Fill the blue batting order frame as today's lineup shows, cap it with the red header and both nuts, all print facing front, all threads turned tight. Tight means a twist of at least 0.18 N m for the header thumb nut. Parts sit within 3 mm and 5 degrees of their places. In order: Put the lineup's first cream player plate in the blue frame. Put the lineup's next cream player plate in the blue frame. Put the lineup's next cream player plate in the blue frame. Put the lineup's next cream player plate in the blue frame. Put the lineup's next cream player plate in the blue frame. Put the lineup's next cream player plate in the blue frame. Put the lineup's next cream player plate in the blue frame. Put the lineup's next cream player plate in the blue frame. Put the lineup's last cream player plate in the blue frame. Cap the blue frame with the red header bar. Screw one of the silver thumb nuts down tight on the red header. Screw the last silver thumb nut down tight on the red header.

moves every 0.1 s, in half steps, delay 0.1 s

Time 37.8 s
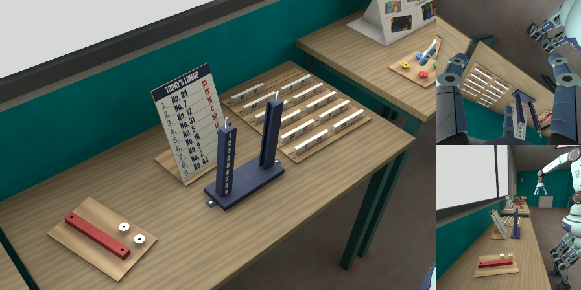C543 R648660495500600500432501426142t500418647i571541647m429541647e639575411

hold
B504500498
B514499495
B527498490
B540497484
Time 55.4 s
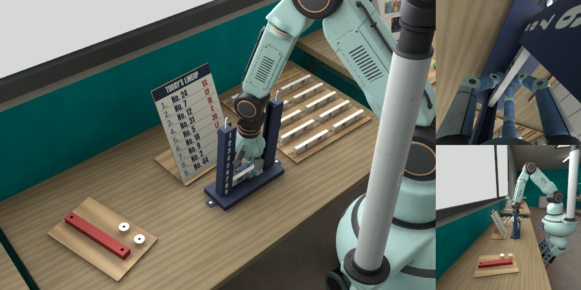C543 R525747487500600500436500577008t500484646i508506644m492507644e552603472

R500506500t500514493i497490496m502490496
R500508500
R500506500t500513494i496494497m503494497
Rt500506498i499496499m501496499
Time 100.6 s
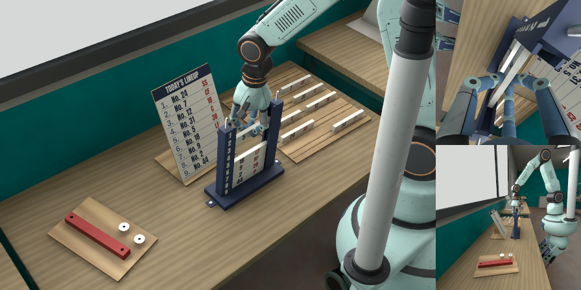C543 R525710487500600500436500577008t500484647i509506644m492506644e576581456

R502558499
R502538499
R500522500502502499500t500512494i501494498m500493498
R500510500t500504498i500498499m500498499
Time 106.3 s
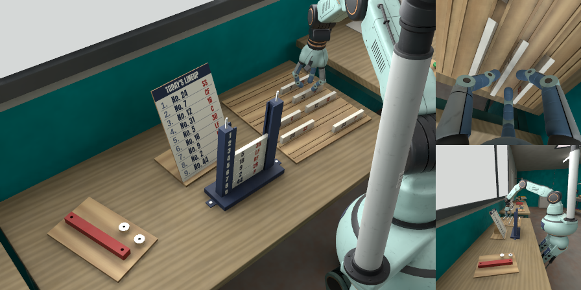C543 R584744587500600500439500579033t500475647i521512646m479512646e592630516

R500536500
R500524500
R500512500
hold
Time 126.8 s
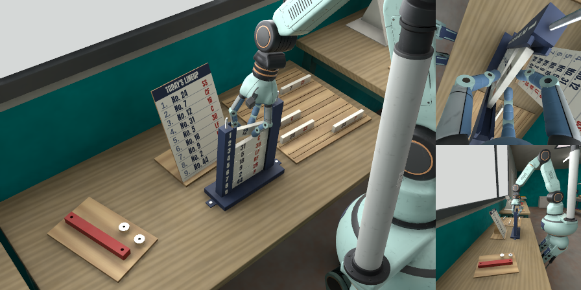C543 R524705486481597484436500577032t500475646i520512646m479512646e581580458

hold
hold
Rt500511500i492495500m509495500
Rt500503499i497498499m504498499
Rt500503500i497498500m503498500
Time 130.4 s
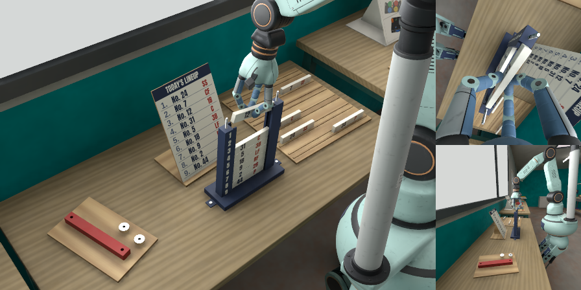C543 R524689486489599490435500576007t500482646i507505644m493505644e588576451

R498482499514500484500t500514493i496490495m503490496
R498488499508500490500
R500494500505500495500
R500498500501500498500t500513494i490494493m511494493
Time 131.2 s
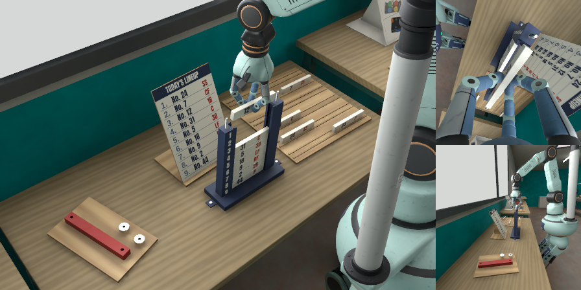C543 R524685486500600500436500577007t500482646i506505644m494505644e587576449

R501520502500498500500
R500524500
R500526500
R500536500
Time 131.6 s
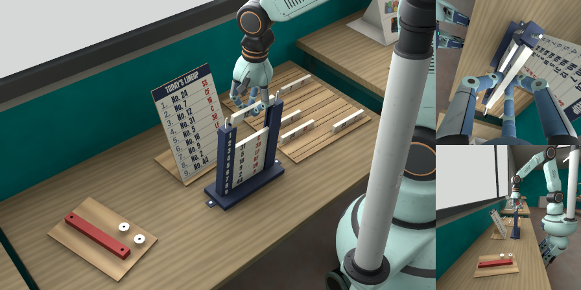C543 R524690486500600500435500576007t500482646i506505644m494505644e586577450

R500546500
R500560500
R500568500
R500556500
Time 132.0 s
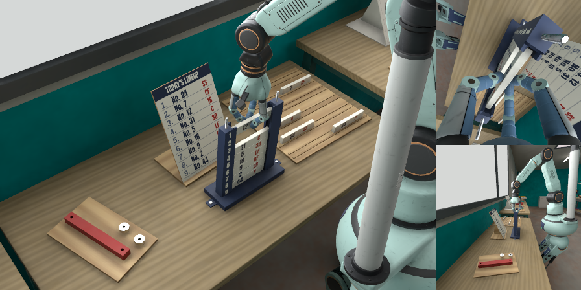C543 R524701486501600500435501576007t500483646i506506644m494506644e580579453

R500538500
R500526500
R500518500t500509496i493494495m507494495
R500508500t500503499i498498499m503498499
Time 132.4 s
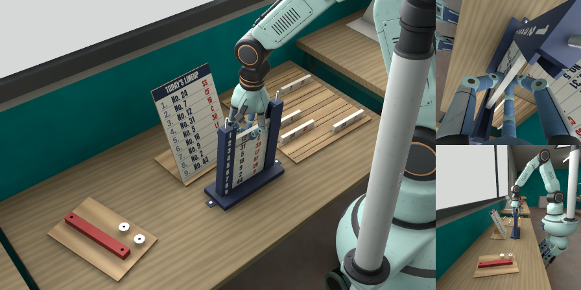C543 R524709486500600500435501576007t500482646i506506644m494506644e575582457

Rt500499500i501501500m499501500
Rt500497500i503502500m497502500
Rt500495500i504502500m495502500
Rt500492499i511505501m489505501
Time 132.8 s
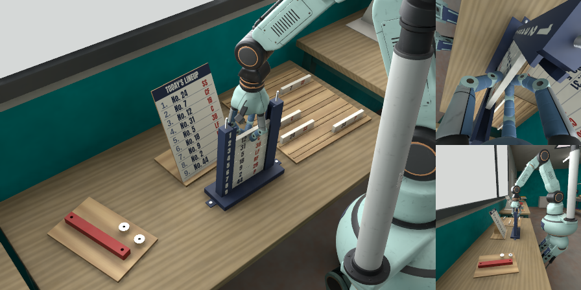C543 R524710486500600500435500576011t500480646i508507644m492507644e574582457

Rt500494500i512505502m489505502
Rt500499500i510504502m491504502
Rm494502502
Ri503501501
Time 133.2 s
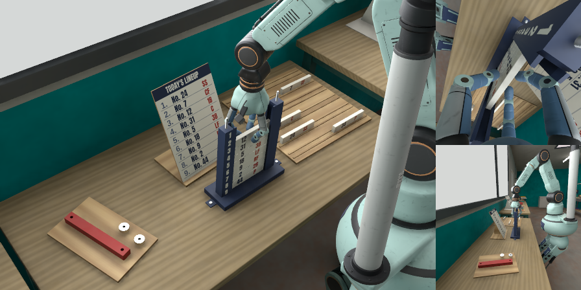C543 R524710486500600500435500576030t500474646i519512646m481512646e574582457

hold
hold
R500486500
R500468500
R500438500
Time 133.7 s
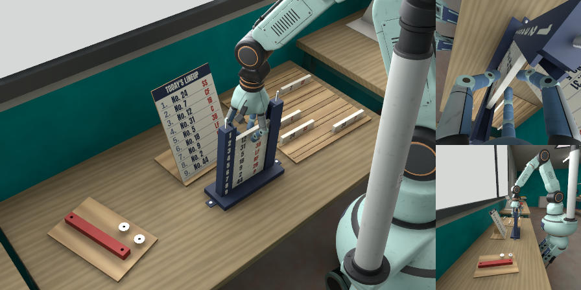C543 R524709486500600500435500576032t500476646i521512646m479512647e575582457

R500414500
R501400502
R505398509
R510418530
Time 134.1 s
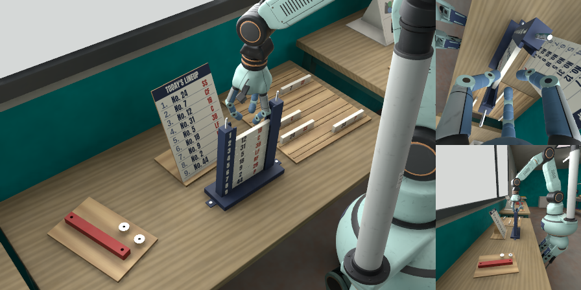C543 R524691486500600500435500576032t500476646i521512646m479512647e584577451

R520444557
R530472581
R537492598500502500500
R539504605
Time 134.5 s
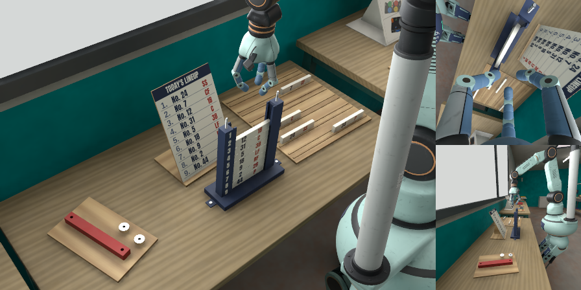C543 R528678497500600500435500576032t500476646i521512646m479512647e589576450

R541510605
R542518602
R541528599502502499500
R543540598
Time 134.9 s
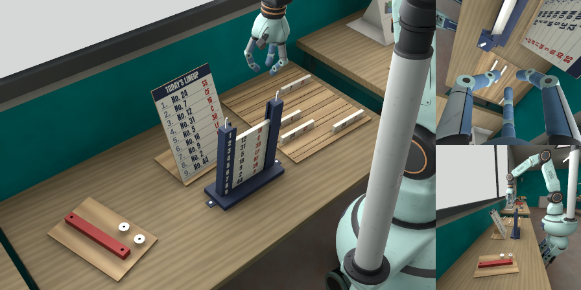C543 R537680520500600499436501577032t500476646i521512646m479512647e586579459

R542548594
R542556586502502499500
R542562584
R541564582
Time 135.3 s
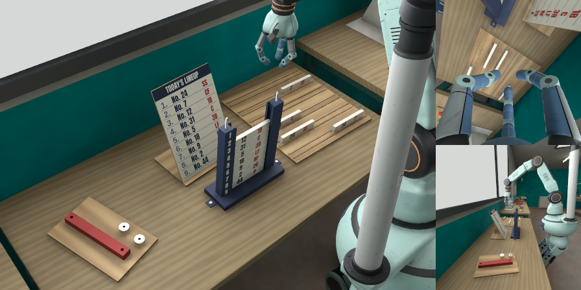C543 R546690540500600499437501578032t500476646i521512646m479512647e583586474

R541564582502502499500
R542566584
R542564584
R541564582
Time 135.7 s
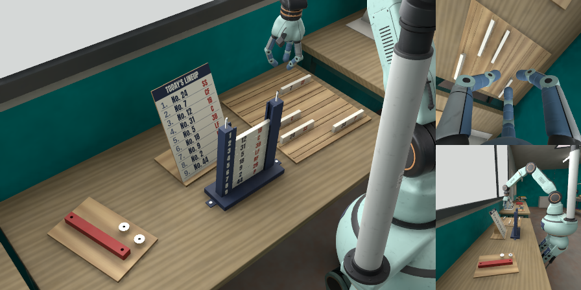C543 R555703559500600499438501578032t500476646i521512646m479512647e582597489

R541564582502502499500
R541566582
R539566583
R539564581
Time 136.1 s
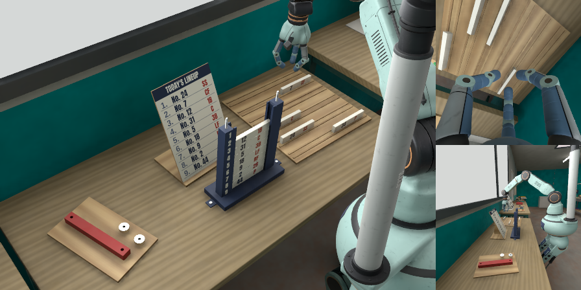C543 R565717577500600499438501579032t500476646i521512646m479512647e584612504

R539568581502502501500
R534572570
R527572555
R515560533
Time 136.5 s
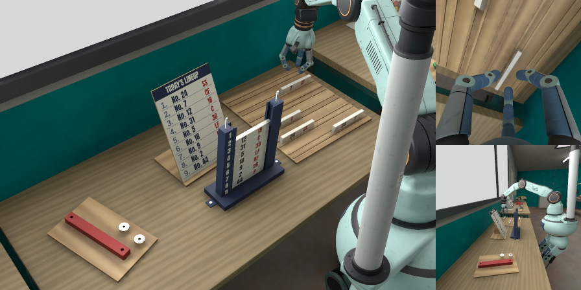C543 R573732594500600499439500579032t500476646i521512646m479512647e587632516

R506542515
R501520504
hold
hold
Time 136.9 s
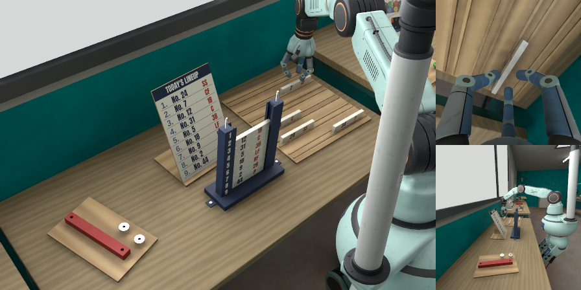C543 R575741598500600500439500579032t500476646i521512646m479512647e589643520

hold
hold
R498508501
R498518501499500498500
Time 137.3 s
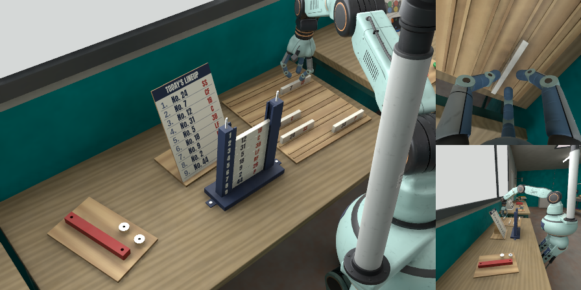C543 R575741598500600500439500579032t500476646i521512646m479512647e588643520

R500530500
R500538500
R501534502
R500524500
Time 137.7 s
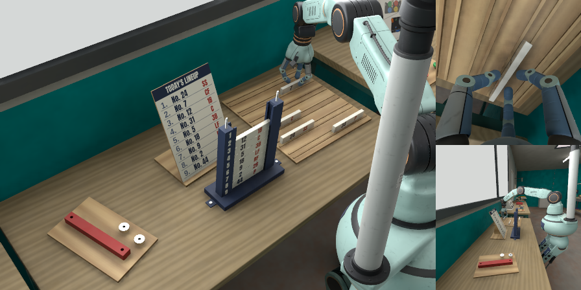C543 R575748598500600500439501579032t500476646i521512646m479512647e588647521

R500512500
hold
hold
Rt500505500i496497500m505497499
Rt500510500i491495500m505497500
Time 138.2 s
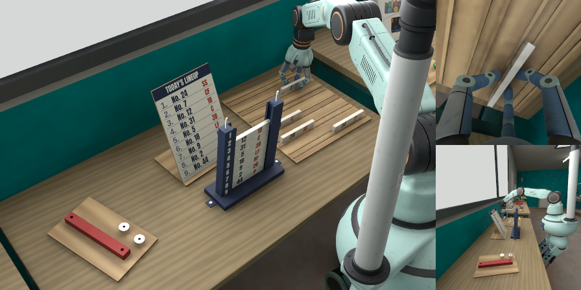C543 R575750598500600500439500579032t500476646i521512646m479512647e588649521

hold
Rt500504500i496498500m504498500
Rt500499500i500499500m505497500
Rt500504498i496497498m504497498
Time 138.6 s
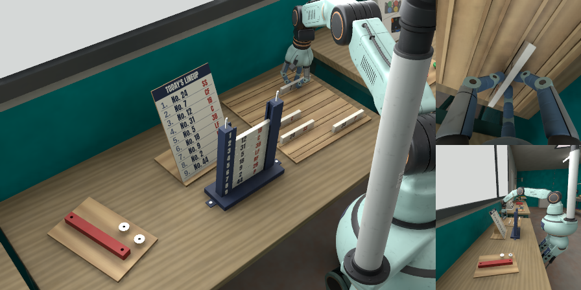C543 R575750598500600500439500579019t500483647i514509647m484510647e588649521

Rt500509496i490493494m508494495
Rt500514494i484490491m514492491
Rt500514494m513492492
Rt500514493i491492494m510492494
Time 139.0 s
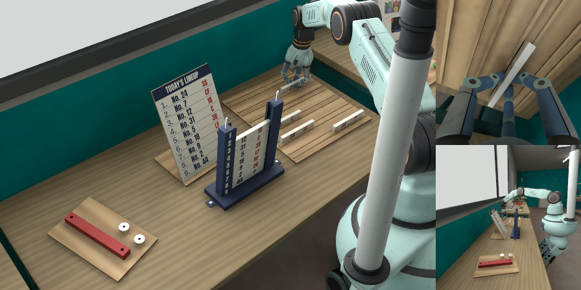C543 R575750598500600500439500579011t500484646i509507644m489508644e588649522

Ri494492496m505492497
hold
Ri495491495m504492496
R498498501
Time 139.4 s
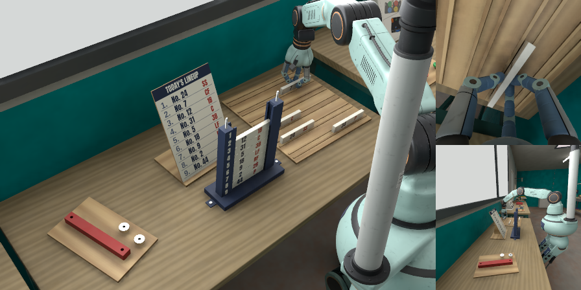C543 R575750598500600500439500579008t500484646i507507644m493507644e588649522

R498486501i495490495m503491496
R499470498
R495448489t500513494i491492494m508493495
R487432475500498500500
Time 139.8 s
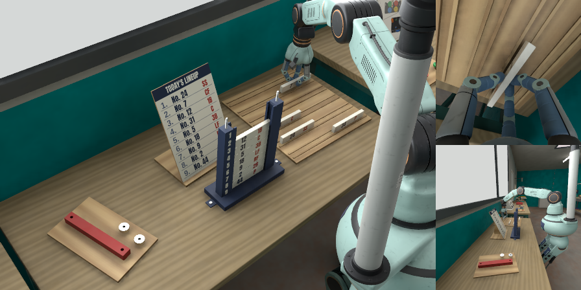C543 R575747598500600500439500579008t500484646i507507644m492507643e588647521

R474428451
R465434427
R458442416
R458446414
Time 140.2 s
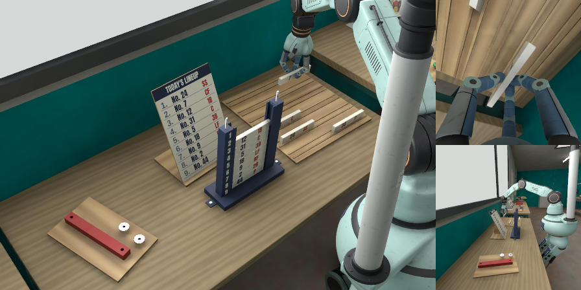C543 R570733588500600501438500579007t500484646i506507644m493507643e585627514

R458446414
R458446414498498501500
R457446412
R457446412
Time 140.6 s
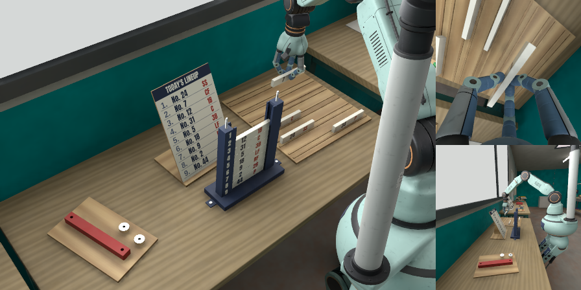C543 R561721570500600501438499578007t500484647i506507644m493507643e581609501

R458448414
R456448415
R456448417
R458446416498498501500
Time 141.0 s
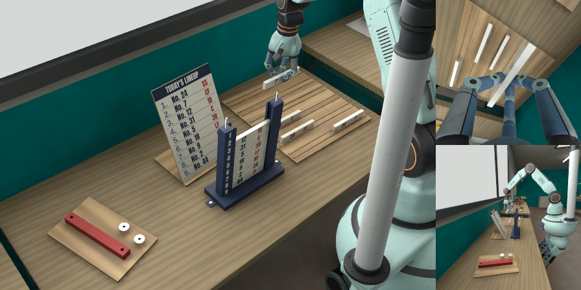C543 R552709550500600501438499578007t500484647i506507644m493507643e580595486

R458448416
R458448414
R459448412
R462448413498498499500
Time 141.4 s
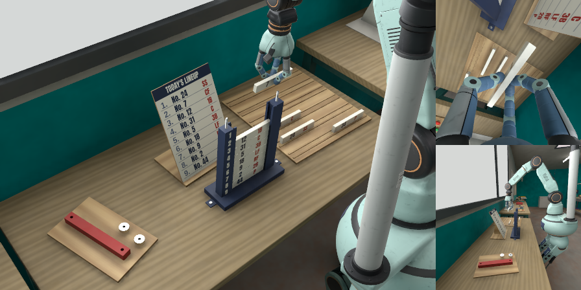C543 R542698531500600501437499578007t500484647i506507644m493507643e581585471

R461448411
R461450411
R464452412i493491494m506492495
R465452410
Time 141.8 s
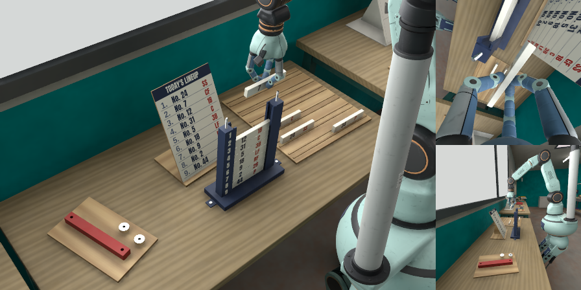C543 R534687512500600501436500577007t500484647i506507644m493507643e585579458

R466460414
R468474422498498501500
R475502438
R482526457
